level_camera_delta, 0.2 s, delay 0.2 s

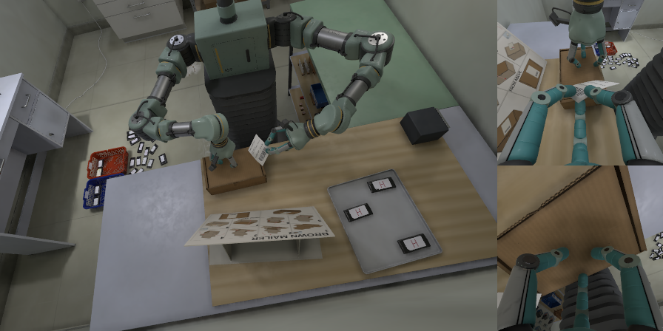R -196 832 420, -3 100 0, -66 -2 75, 48, tips 0 -28 147, 24 14 146, -31 24 150. L -18 738 414, -85 53 -6, -32 -42 85, 16, tips 0 16 146, 13 -8 147, -14 -8 147. Base. Camera 1785, -12 90 42, 99 13 0

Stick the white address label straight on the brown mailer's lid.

R520452506498482503493i501500500m506491498 L487503519495518505499t500501500i501500500m500500501 B500500500
